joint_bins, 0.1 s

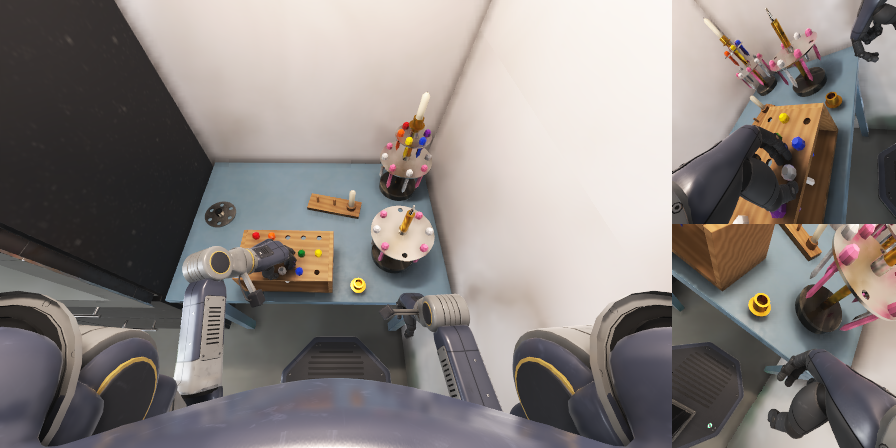R joints -4 -34 1 116 0 -70 4, 212 -190 63, -42 1 -91, 91 0 -42, 41, tips 15 19 124, 24 75 126, 7 74 125, -10 40 66, -22 39 60. L joints -4 -16 11 114 33 -75 -54, 343 150 134, 1 -1 -100, -70 72 -1, 30, tips 15 -25 124, 24 -69 125, 6 -69 125, -10 -40 66, -22 -39 59. Torso joints 700. Base. Head 0 59. Camera 99 0 786, 52 0 -86, 0 -100 0

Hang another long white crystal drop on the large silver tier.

128 128 128 128 128 128 128 108 128 128 128 128 128 128 128 128 128 128 128 128 128 128 128 128 128 128 128 128 128 128 74 128 126 128 128 130 128 128 130 128 128 128 128 128 128 128 128 128 128 128 128 128
